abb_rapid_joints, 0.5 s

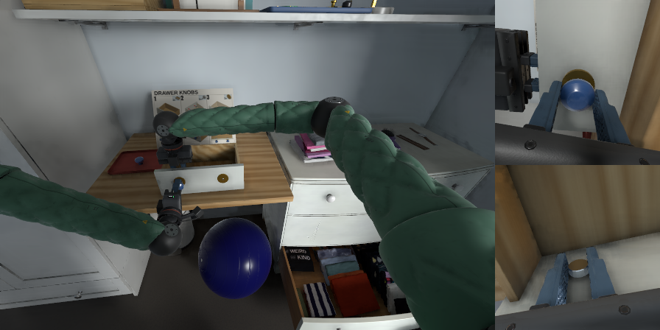R joints 92 21 -95 95 -89 85 82, 778 67 68, 0 0 -100, -14 -99 0, 22. L joints 101 32 -135 130 -19 -92 -153, 717 77 65, 99 -15 0, 2 15 -99, 37. Torso joints 605. Base. Camera 150 -22 534, 78 -22 -58, -27 -96 0
T_ROB_R: MoveAbsJ [92.3,20.9,-95.4,94.5,-88.9,85.2,81.8], vmax, fine, tool0;
T_ROB_R: g_MoveTo 22.4;
T_ROB_L: MoveAbsJ [101.1,31.6,-135.1,129.8,-18.8,-92.1,-152.9], vmax, fine, tool0;
T_ROB_L: g_MoveTo 37.0;
Set_torso [605.3];
Set_base [0.0,0.0,0.0];

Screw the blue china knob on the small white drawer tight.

T_ROB_R: MoveAbsJ [92.3,20.9,-95.4,94.6,-89.0,85.2,82.0], vmax, fine, tool0;
T_ROB_R: g_MoveTo 0.0;
T_ROB_L: MoveAbsJ [108.0,24.8,-143.5,129.8,-14.9,-94.5,-172.6], vmax, fine, tool0;
T_ROB_L: g_MoveTo 0.0;
Set_base [-0.1,0.1,0.1];
